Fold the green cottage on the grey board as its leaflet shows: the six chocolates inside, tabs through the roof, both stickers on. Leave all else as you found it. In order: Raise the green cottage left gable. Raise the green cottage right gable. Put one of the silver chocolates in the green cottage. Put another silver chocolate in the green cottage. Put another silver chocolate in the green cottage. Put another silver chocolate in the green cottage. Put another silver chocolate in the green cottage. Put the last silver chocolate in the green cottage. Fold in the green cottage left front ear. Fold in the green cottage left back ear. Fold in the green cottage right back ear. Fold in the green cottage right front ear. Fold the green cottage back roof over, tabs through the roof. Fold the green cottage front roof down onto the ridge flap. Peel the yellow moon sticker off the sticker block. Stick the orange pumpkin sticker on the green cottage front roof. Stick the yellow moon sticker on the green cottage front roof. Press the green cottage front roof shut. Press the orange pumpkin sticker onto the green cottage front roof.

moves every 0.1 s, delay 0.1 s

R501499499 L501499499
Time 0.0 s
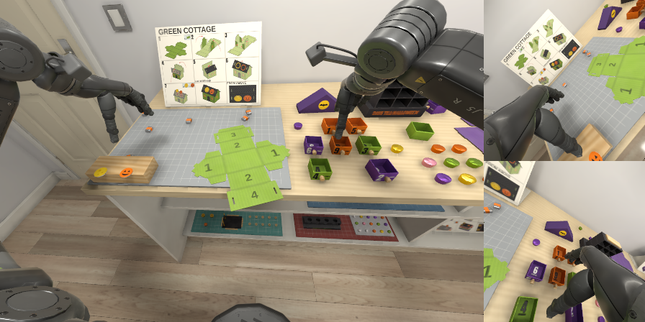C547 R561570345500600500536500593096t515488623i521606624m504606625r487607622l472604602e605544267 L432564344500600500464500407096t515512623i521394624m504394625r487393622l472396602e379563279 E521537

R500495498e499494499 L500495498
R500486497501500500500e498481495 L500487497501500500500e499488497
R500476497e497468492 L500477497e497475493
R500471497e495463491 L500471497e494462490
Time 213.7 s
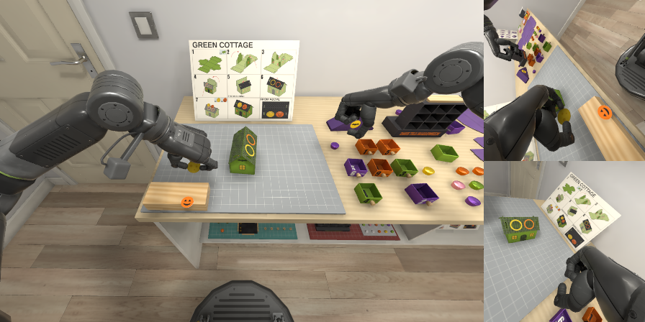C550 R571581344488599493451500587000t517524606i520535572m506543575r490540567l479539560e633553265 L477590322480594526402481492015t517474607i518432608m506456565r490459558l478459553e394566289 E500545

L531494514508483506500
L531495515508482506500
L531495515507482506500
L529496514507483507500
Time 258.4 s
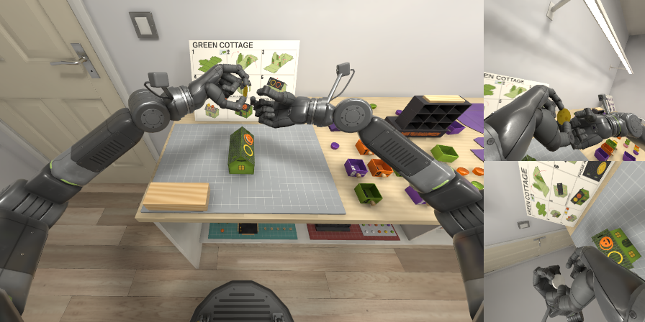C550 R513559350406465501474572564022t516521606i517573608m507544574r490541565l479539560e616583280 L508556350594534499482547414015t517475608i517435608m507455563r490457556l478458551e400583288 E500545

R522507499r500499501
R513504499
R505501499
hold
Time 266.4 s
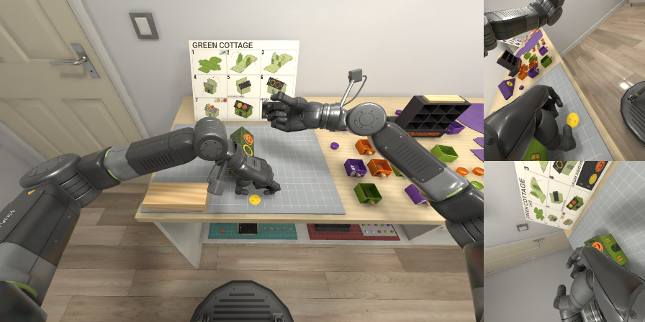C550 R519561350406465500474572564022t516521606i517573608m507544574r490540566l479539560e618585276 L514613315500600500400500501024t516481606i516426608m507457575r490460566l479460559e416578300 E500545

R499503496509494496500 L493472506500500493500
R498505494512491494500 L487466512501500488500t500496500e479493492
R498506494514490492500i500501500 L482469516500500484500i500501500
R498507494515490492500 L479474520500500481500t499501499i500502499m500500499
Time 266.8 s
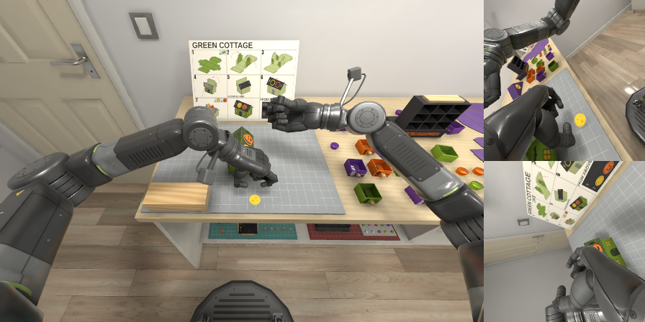C550 R518563348405472488472565571024t516519606i516574608m507544574r490540566l479539560e616587277 L511603318512599501401512501017t517476606i517431608m507457575r490460566l479460559e408576297 E500545

R498507494516489492500 L479480522499500481500t500497499i500505498m500500497r500500498l500500499
R498508492516489492500 L479485523499500481500t500501500i500501500m499500500r499500500l500501500
R498507492516489493500 L480487523500501481500t501499501i500498501r500500501
R499508492515489493500 L481490523500501481500r500500501
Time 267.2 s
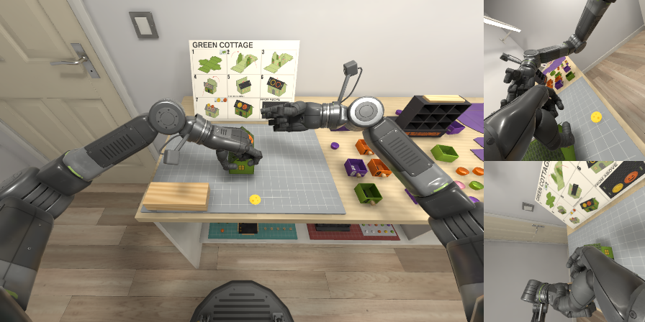C550 R518567345406488469467552579025t516519606i516575608m507544574r490540566l479539560e613589279 L504595328538593500407538501015t517476606i517433607m506457573r490460565l478461559e401582289 E500545

R498508492515489492500 L482493523500500481500
R498508492515489492500e496496507 L482496523499500481500
R497508491516489492500 L484499523500500481500
R498508491516489492500 L488503523500500481500
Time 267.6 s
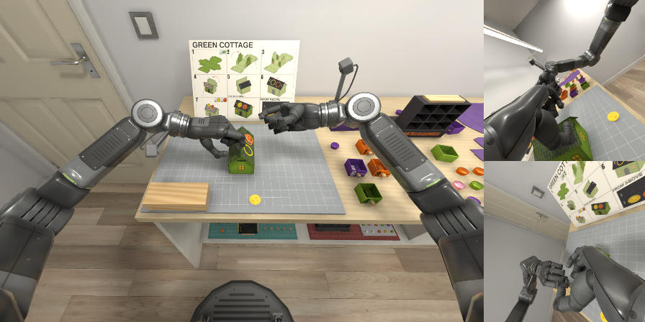C550 R518572341411506454459538583025t516519606i516575608m507544574r490540566l479539560e611588282 L498591337561579499421561501016t517475607i517431608m506457574r490460566l478461559e402591284 E500545

R498508491516489492500 L492507522500500482500
R498509491515489493500 L501513518500500486500
R498509490515489493500 L509517512500500492500e519513503
R498509489515489492500 L509512505500500496500e511506503
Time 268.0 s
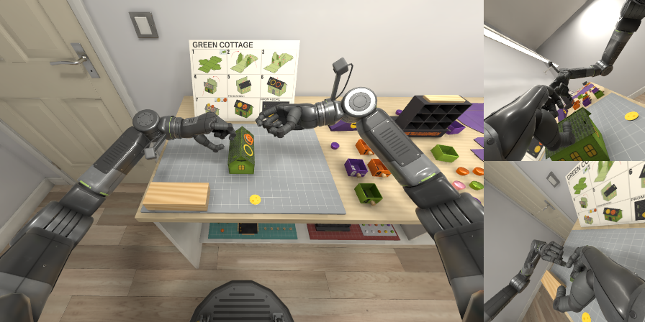C550 R517577338421526444450524583025t516519606i516575608m507544574r490540566l479539560e609588284 L496595346578563499437578501016t517475607i517431608m506457574r490460566l478461559e410599284 E500545

R497509489516489492500 L504504501500500499500
R497510489516490492500
R497509489516489492500
R497509489515489492500
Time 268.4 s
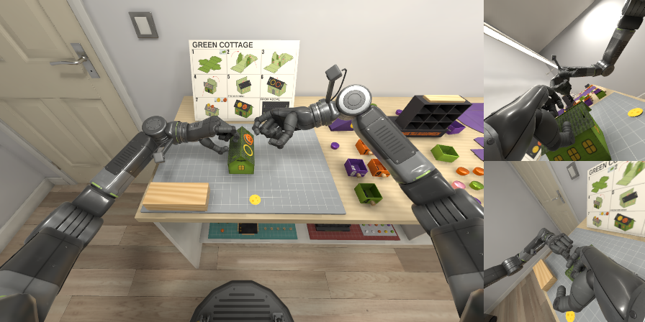C550 R517582333434548442439512579025t516519606i516575608m507544574r490540566l479539560e608587286 L498597347579562499438579501016t517475607i517431608m506457574r490460566l478461559e411600284 E500545

R497510489515489493500
R497510489515489493500
R497510489516489492500
R497510488516490492500
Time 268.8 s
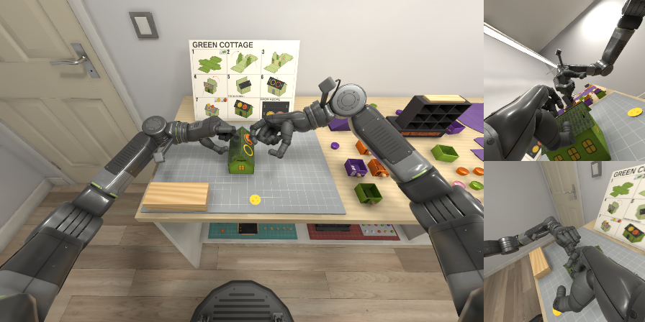C550 R516587330449566445428503570025t516519606i516575608m507544574r490540566l479539560e607586287 L498597347579562499438579501016t517475607i517431608m506457574r490460566l478461559e410600284 E500545

R497511488516489492500
R497511488515489492500
R497511488515489493500
R497512488515490493500
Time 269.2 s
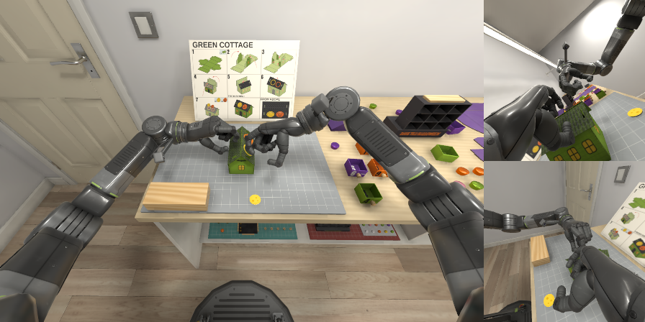C550 R516593325466582455419498558025t516519606i516575608m507544574r490540566l479539560e607585288 L498597347579562499438579501016t517475607i517431608m506457574r490460566l478461559e410600284 E500545

R498513487516489492500
R497513487516489492500
R497513487515489492500
R497513487515489493500
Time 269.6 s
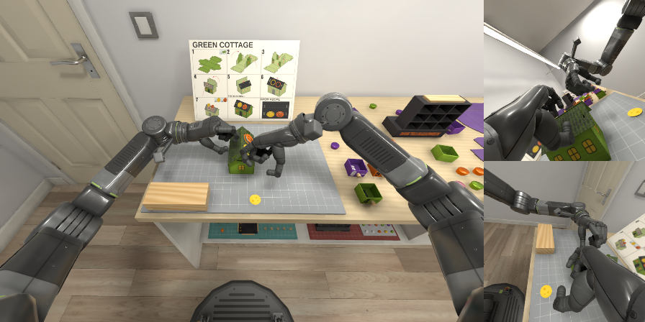C550 R515599321481594471410495544025t516519606i516575608m507544574r490540566l479539560e607585288 L498597347579562499438579501016t517475607i517431608m506457574r490460566l478461559e410600284 E500545

R497514487515489493500
R498515487516489492500
R498517488515490492500e502499499
R498520488512492494500
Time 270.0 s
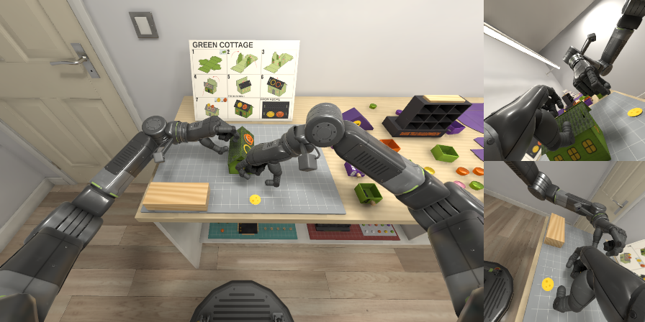C550 R515605317495599490404498528025t516519606i516575608m507544574r490540566l479539560e607585287 L498597347579562499438579501016t517475607i517431608m506457574r490460566l478461559e411599284 E500545

R498522489508494497500
R499515493504497499500 L500499499
hold
hold
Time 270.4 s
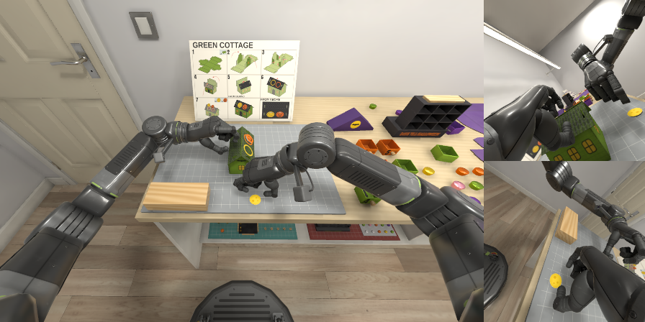C550 R514613314500600500402500521025t516519606i516575608m507544574r490540566l479539560e608588286 L498597347579562499438579501016t517475607i517431608m506457574r490460566l478461559e411600284 E500545

R500499499
hold
hold
hold
R501500499
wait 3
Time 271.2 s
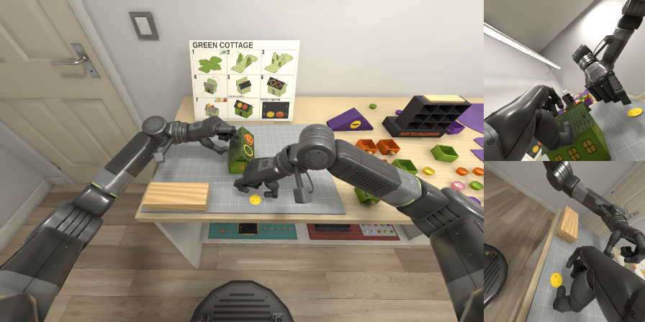C550 R514613314499600500402499522025t516519606i516575608m507544574r490540566l479539560e608588285 L498597347579562499438579501016t517475607i517431608m506457574r490460566l478461559e411600284 E500545

R500499500 Li503506503
Li504511495
Li503511495
Li502511494
Li501509493
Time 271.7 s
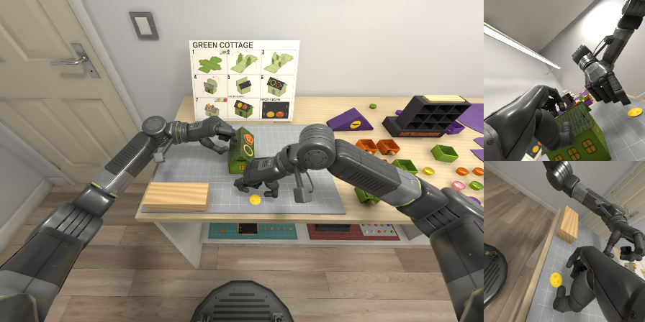C550 R514613315499600500402500522025t516519606i516575608m507544574r490540566l479539560e608588285 L498597347579562499438579501011t517475607i521443604m506457574r490460566l478461559e411600284 E500545

Li500509493
Li499508492
Li499507492
Li499507492
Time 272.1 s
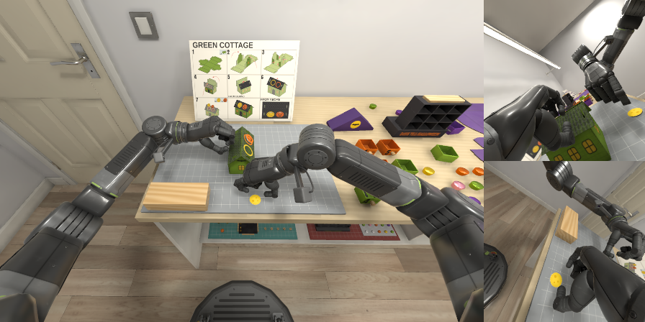C550 R514613315499600500402500522025t516519606i516575608m507544574r490540566l479539560e608588285 L498597347579562499438579501005t517475607i521453595m506457574r490460566l478461559e411600284 E500545

Li499506491
Li500506491
Li500505491
Li500504491
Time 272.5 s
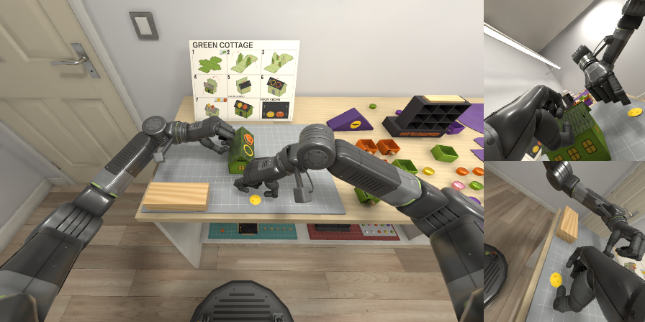C550 R514613315499600500402500522025t516519606i516575608m507544574r490540566l479539560e608588285 L498597347579562499438579501001t517475607i520461583m506457574r490460566l478461559e411600284 E500545

R500502499 Li500503491
R500509499 Li500503492
R499515499
R499516499
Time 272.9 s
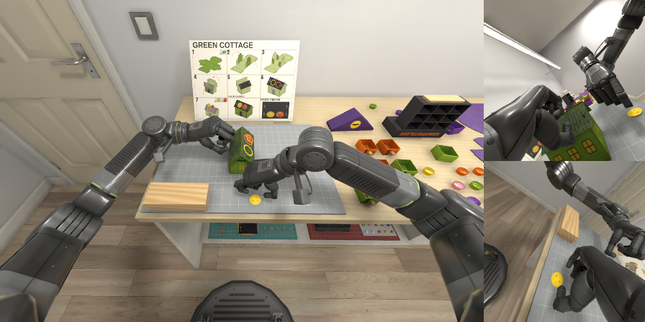C550 R514617315499600499402500522025t516519606i516575608m507544574r490540566l479539560e608589284 L498597347579562499438579501000t517475607i520465573m506457574r490460566l478461559e411600284 E500545

R500515499
R500514499
R500511499
hold
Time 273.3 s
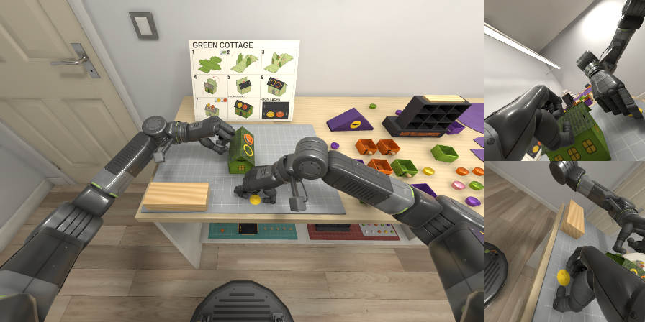C550 R514622315499600500402500522025t516519606i516575608m507544574r490540566l479539560e608592283 L498597347579562499438579501000t517475607i520465573m506457574r490460566l478461559e411600284 E500545

hold
hold
Rt501504500i501495501
R500500499500500499500
hold
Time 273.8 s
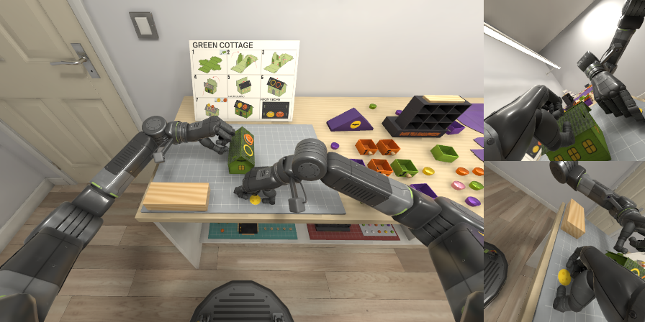C550 R514623315499600500402500522021t517522606i517572608m507544574r490540566l479539560e608592283 L498597347579562499438579501000t517475607i520465573m506457574r490460566l478461559e411600284 E500545

Rt500502500i500495500
Rt500502500i500495500
Rt500503500i500495500
Rt500503500i500495500
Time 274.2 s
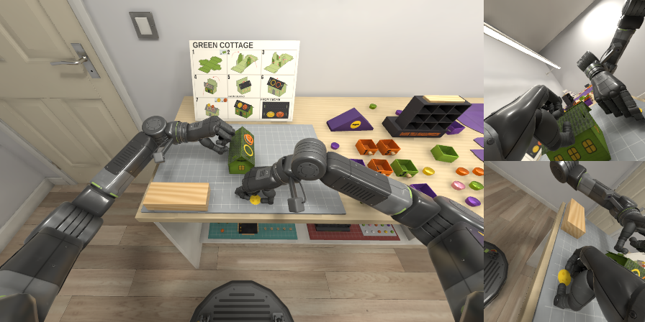C550 R514623315500600500402500522016t517525607i517567608m507544574r490540566l479539560e608592283 L498597347579562499438579501000t517475607i520465573m506457574r490460566l478461559e411600284 E500545

Rt500499500i500499500
R501500499t500501499i500497499m500500499r500500499l500500499
Rt500503498i501496498m500500497r500500497l500500497
Ri501495499
R501499499m500500497r500500497
R501498499t500503499m500500497r500500497l501501498
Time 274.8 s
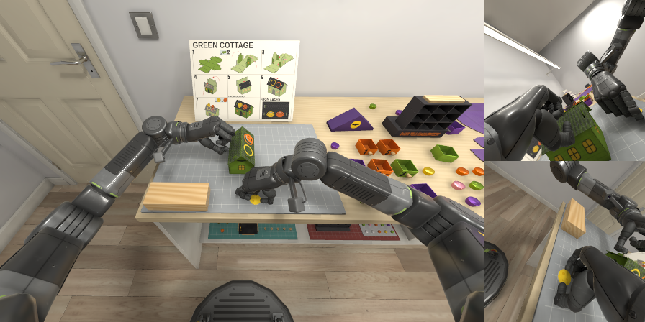C550 R514623315500600500402500522015t517525606i517567608m507544571r490540563l479539557e608592283 L498597347579562499438579501000t517475607i520465573m506457574r490460566l478461559e411600284 E500545

R500498499m500500497l501501498
R500496499m500500497r500500497l501501498
R500494499i501495498m500500497r500501497l500500498
R500491499
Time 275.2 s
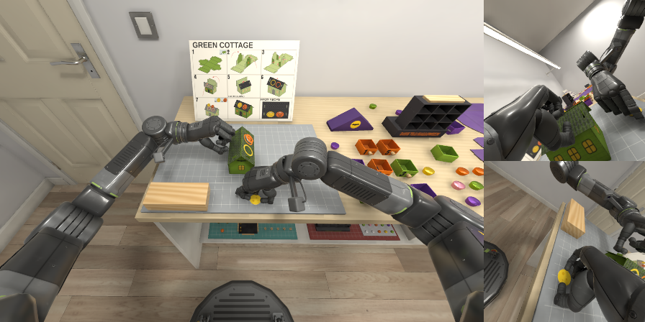C550 R514621315500600500402500522015t517525607i518567608m507544567r490540559l479540554e608591283 L498597347579562499438579501000t517475607i520465573m506457574r490460566l478461559e411600284 E500545

R500488499m500500497l500501498
R500484499
R500481499m500501499r500501499
R500484499
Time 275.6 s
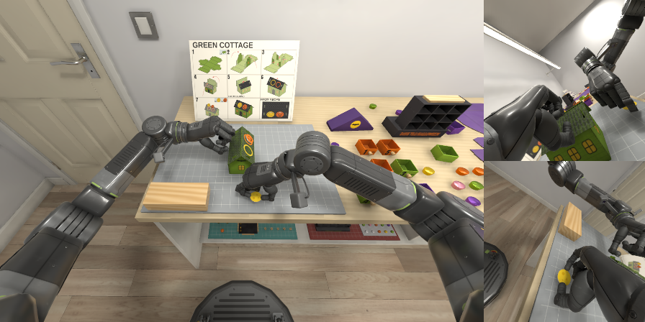C550 R514616314500600500402500522015t517525607i518567608m507544564r490541558l479541553e607589285 L498597347579562499438579501000t517475607i520465573m506457574r490460566l478461559e411600284 E500545

R500491500
hold
hold
hold
R501490503501499504500 L502501499
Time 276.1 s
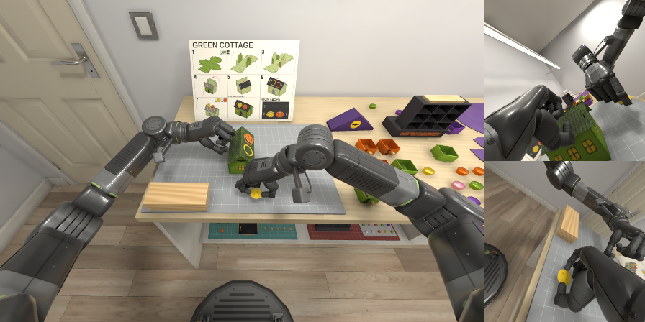C550 R514614315500600500402500522016t517525607i518567608m507545565r490542557l479541553e607588286 L498597347579562499438579501000t517475607i520465573m506457574r490460566l478461559e411600284 E500545

R503481508502498509500 L504502499
R505476515503497514500 L506503499
R506476519503496517500 L506503500500501500500
R506477522503496519500 L505504500
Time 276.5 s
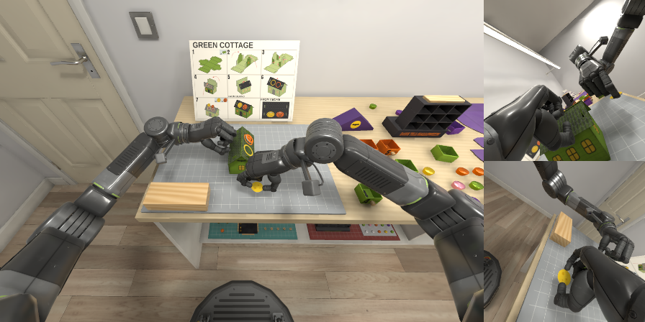C550 R515607319486599502403486518016t517525607i518567608m507545565r490542557l479541553e611588283 L500599347579562498438579501000t517475607i520465573m506457574r490460566l478461559e412600285 E500545

R506479524503496519500 L504503500
R505482525503495519500 L503502499
R505483525503495519500
R503485525502496519500
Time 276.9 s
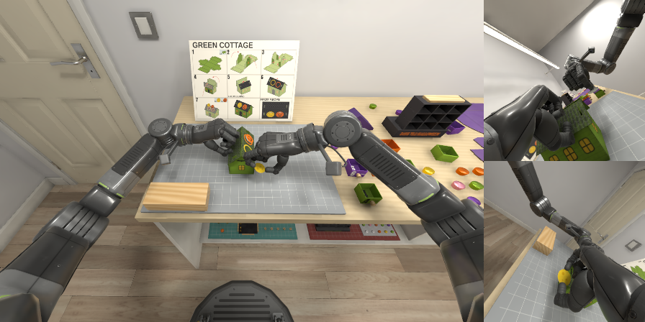C550 R516598330460591505409460511016t517525607i518567608m507545565r490542557l479541553e611591280 L501600347579562498438579502000t517475607i520465573m506457574r490460566l478461559e413601285 E500545

R502487526502496519500
R500492526501495519500
R498496525501495519500
R493504520501497514500
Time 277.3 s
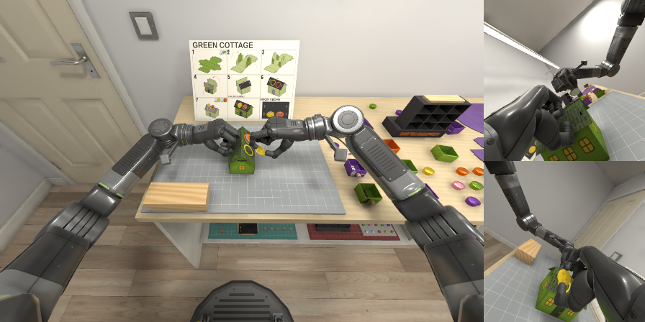C550 R516593341436577503423436504016t517525607i518567608m507545565r490542557l479541553e603599281 L501600347579562498438579502000t517475606i520465573m506457574r490460566l478461559e413601285 E500545

R490510514501498509500
R492509507 Li499500499
hold
hold
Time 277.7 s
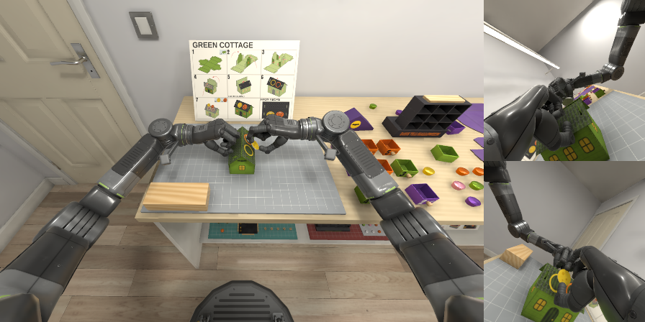C550 R513596346428569501431428502016t517525607i518567608m507545565r490542557l479541553e597602282 L501600347579562498438579502000t517475606i520465572m506457574r490460566l478461559e413601285 E500545

hold
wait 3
R500499499500500501500 L501500498
hold
Lt500501500
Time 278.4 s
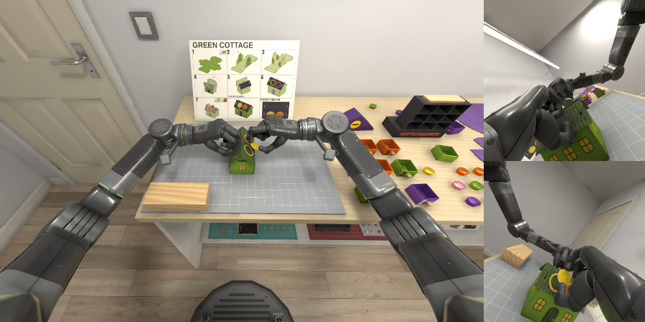C550 R513596346427569501431427502016t517525607i518567608m507545565r490542557l479541553e597602282 L501600347579562498438579502000t517475606i519465572m506457574r490460566l478461559e413601285 E500545

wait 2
R498502499
R496506499500499500500
R495508499
R495507499500499500500
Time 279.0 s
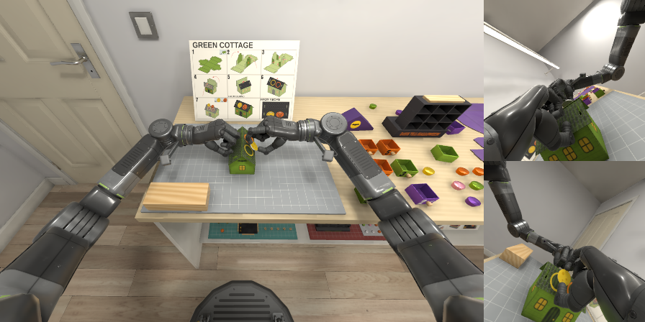C550 R512598346427569501431427501016t517525607i518567608m507545565r490542557l479541553e596603282 L501600347579562498438579502000t517475606i519465572m506457574r490460566l478461559e413601285 E500545

R495507499
R495506499
R496504499
R497502499
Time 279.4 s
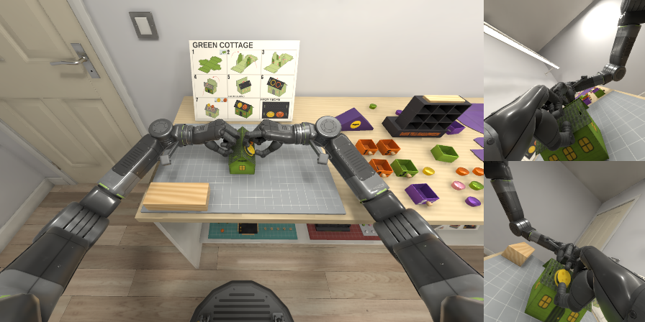C550 R510601346427569500431427501016t517525607i518567608m507545565r490542557l479541553e595604282 L501600347579562498438579502000t517475606i519465572m506457574r490460566l478461559e413601285 E500545

R499502499
R499502499
R500502499
R499502499
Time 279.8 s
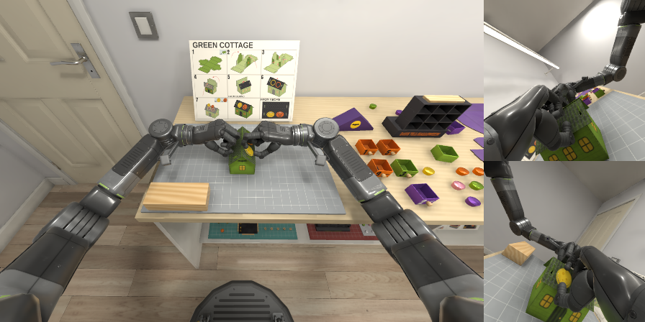C550 R509602346427569501431427501016t517526606i518568608m507545565r490542557l479541553e594605282 L501600347579562498438579502000t517475606i519465572m506457574r490460566l478461559e413601285 E500545

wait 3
Rt500501500i500497499
Rt500499500i500499500
Ri500501500
Rt500498500i500502500
Rt500497500i500503500
Rt500496501i500504501
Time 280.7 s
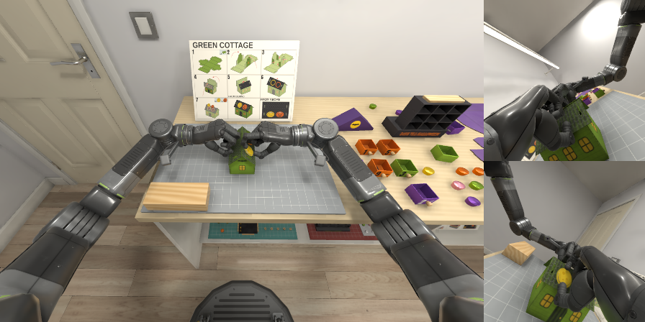C550 R509602346427569500431427501017t517525606i518569608m507545565r490542557l479541553e594605282 L501600347579562498438579502000t517475606i519465572m506457574r490460566l478461559e413601285 E500545

Rt499494501i499505501
Ri499505501
Rt499495501i499505501
hold
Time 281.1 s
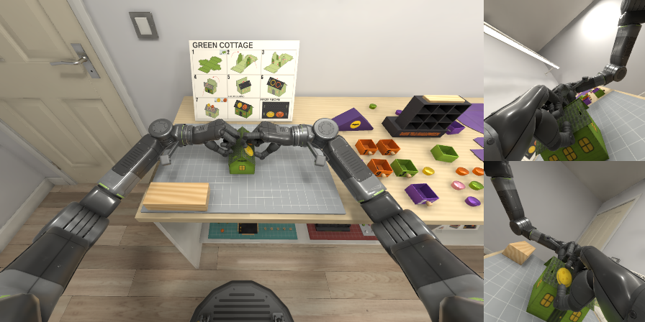C550 R509602346427569500431427501023t516520606i517572608m507545565r490542557l479541553e594605282 L501600347579562498438579502000t517475606i519465572m506457574r490460566l478461559e413601285 E500545

R499500499
R499499499t500500501i499501500m500499510r500499509l500498507
R499498499t500502500i500497499m500499509r500499508
R500497499t500505499i500494498m500499505r500499505l500499504
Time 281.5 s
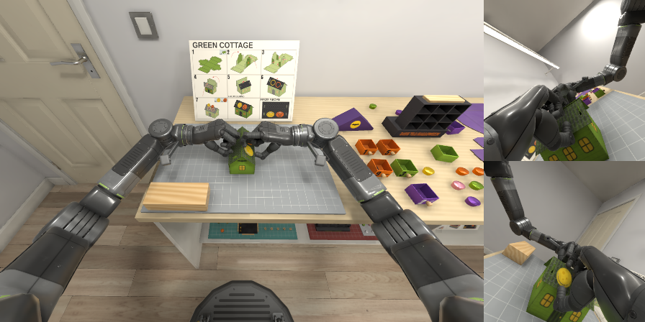C550 R509602346428569500431428501024t516520607i517573607m507544573r490540565l478539559e594604282 L501600347579562498438579502000t517475606i519465572m506457574r490460566l478461559e413601285 E500545

Rt501507498i501493498m500500497r500500497l501500498
Rt501500500i500501501m500500501r500500501l500500501
hold
Rr500500502l500500502
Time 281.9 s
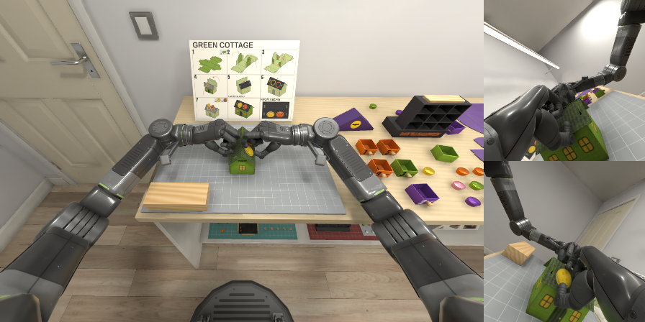C550 R509602346427569500431427501020t517522606i517571608m507543573r490540565l479539559e594604282 L501600347579562498438579502000t517475606i519465572m506457574r490460566l478461559e413601285 E500545

Rr500500501l500500501
R501499499t500502500i500497500
R503497499t501508500i501491500
R505495499t500508500i500496499e505495502
R505494499t500503499i501498499m500500499r500500499l501500499
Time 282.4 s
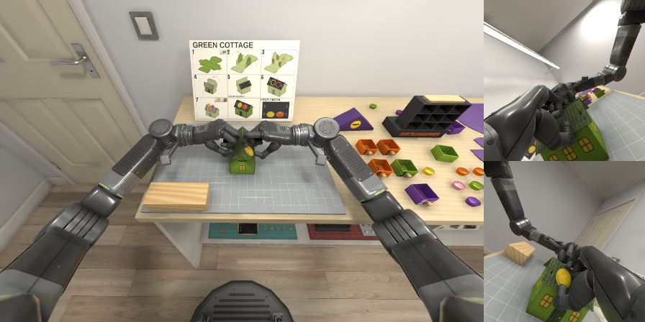C550 R510601346427569500431427501015t517525606i517567608m507544574r490540566l478539560e595604282 L501600347579562498438579502000t517475606i519465572m506457574r490460566l478461559e413601285 E500545

R505496500t499497500i500498500m500500501r500500501l501500500
Rt500502500i500496500
Rt500502500
Rt501504500i501496500
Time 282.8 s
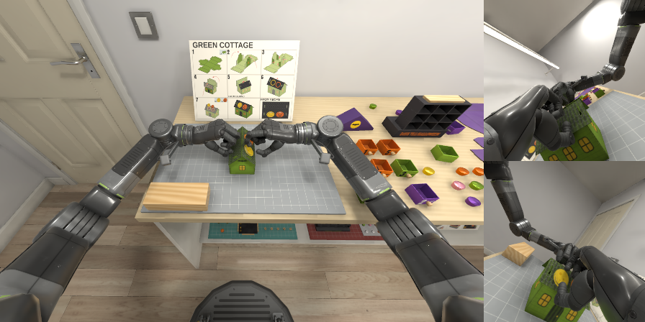C550 R511600346427569500431427501012t517527606i518564608m507543574r490540566l479539560e596603282 L501600347579562498438579502000t517475606i519465572m506457574r490460566l478461559e413601285 E500545

Rt500503500i500497500
R498499499t500503500
R496500499t500503500
R497502499t500500499i500498499m500500499r500500499
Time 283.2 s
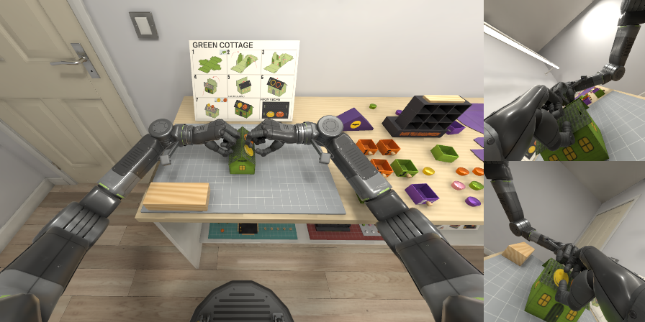C550 R511600346427569500431427501006t517532606i518561608m507544575r490540566l479539560e596603282 L501600347579562498438579502000t517475606i519465572m506457574r490460566l478461559e413601285 E500545

R499504499t501500500i500500501
R500504499i500499500
R500503499t500503499i500497499m500500498r500500498l500500498
Rt500501500i500501500m500500501r499500500l499500500
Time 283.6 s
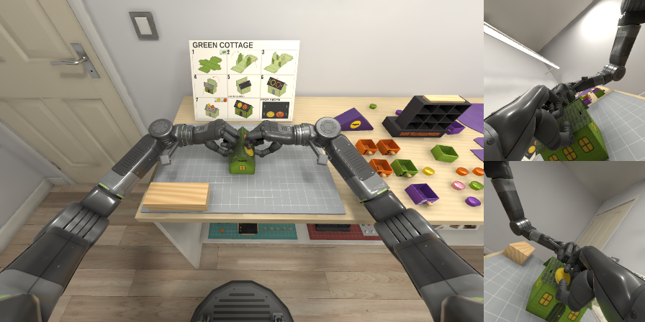C550 R510602346427569500431427501005t518532606i518561608m507543574r491540566l479539560e595604282 L501600347579562498438579502000t517475606i519465572m506457574r490460566l478461559e413601285 E500545

Ri500501500l500500501
Rr500500501l500500501
Rr500500501
hold
R501497499t499494502i499506500 L499498501
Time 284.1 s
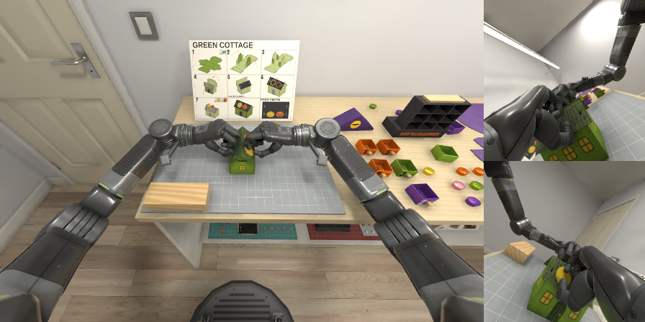C550 R510602346427569500431427501004t518533606i518561608m507543575r490540566l479539560e595604282 L501600347579562498438579502000t517475606i519465572m506457574r490460566l478461559e413601285 E500545

R503493499t499489501i499511500 L497496504
R506490499t499490499i499512500 L497495508
R509488499t499491500i499508500 L499496512
R509489506t499496499 L500498514500499500500
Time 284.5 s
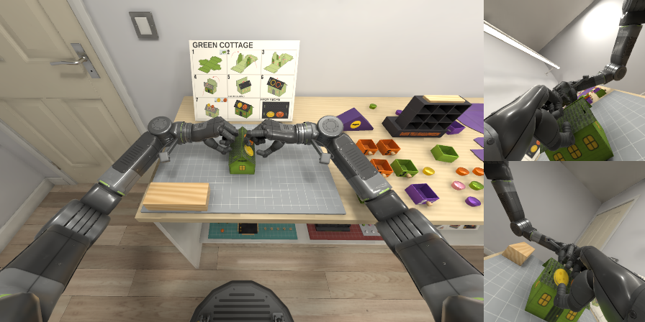C550 R512599346427569500431427501021t517522606i517573608m507543575r490540566l479539560e597603282 L500599350579562498438579502000t517476606i519465572m506457574r490460566l478461559e415600287 E500545

R507493519 L500498516
R502499528 L500499516
R499502531 L500499516501499500500
R498502523 L500500512
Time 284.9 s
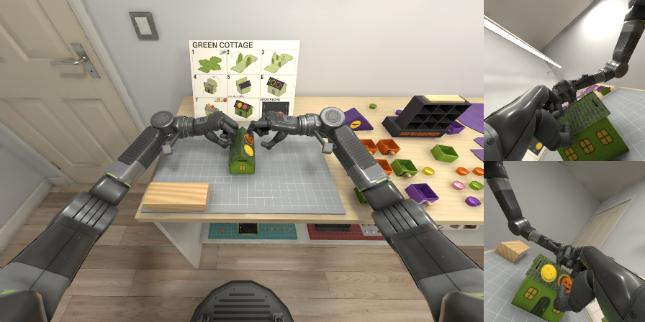C550 R514598356427569500431427501024t516520606i516574608m507543575r490540566l479539560e591599289 L500599357579562499438579501000t517476606i519465572m506457574r490460566l478461559e419597291 E500545

R499500510
hold
L500498498
R500499499
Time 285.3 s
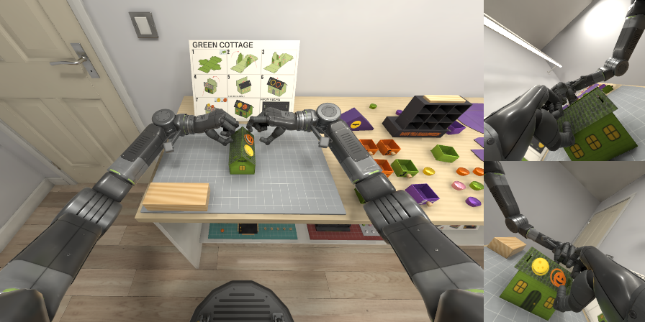C550 R514598359427569500431427501024t516520606i516574608m507543575r490540566l479539560e589598290 L501599359579562499438579501000t517476606i519465572m506457574r490460566l478461559e420597292 E500545

R499500500
R496502500 L501500499
R493504499 L502501499
R492505499 L502502499
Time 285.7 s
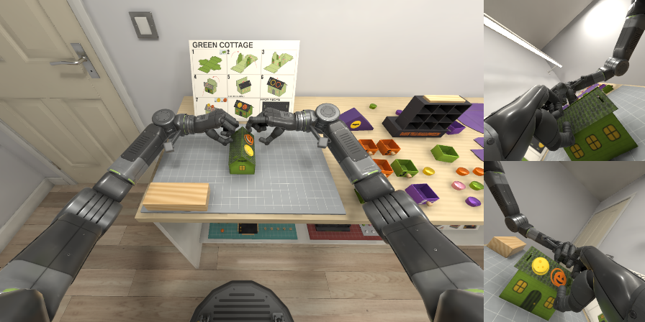C550 R512600359427569500431427501024t516520606i516574608m507543575r490540566l479539560e588598291 L501599359579562500438579501000t517476606i519465572m506457574r490460566l478461559e420597292 E500545

R492505499500499500500 L502501499
R492505499
R492505499 L501499499
hold
